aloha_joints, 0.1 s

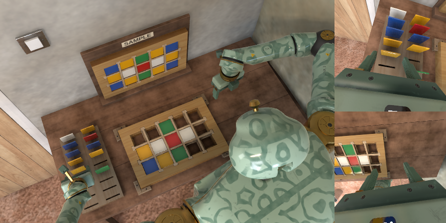R joints 91 51 -100 118 -126 96 38, 395 -216 225, 0 1 -100, 0 -100 -1, 72. L joints 69 70 -112 95 21 -20 80, 475 417 72, 63 -11 -77, -17 -99 0, 72. Torso joints 438. Base. Camera -21 288 1384, 36 -21 -91, -55 -84 -2
[1.201, 1.223, -1.950, 1.657, 0.364, -0.351, 1.402, 0.65, 1.584, 0.896, -1.740, 2.055, -2.197, 1.676, 0.666, 0.65, 0.438, 0.000, 0.000, 0.000]

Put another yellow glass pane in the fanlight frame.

[1.153, 1.177, -1.920, 1.588, 0.329, -0.323, 1.424, 0.65, 1.584, 0.896, -1.740, 2.055, -2.197, 1.676, 0.667, 0.65, 0.438, 0.000, 0.000, 0.000]
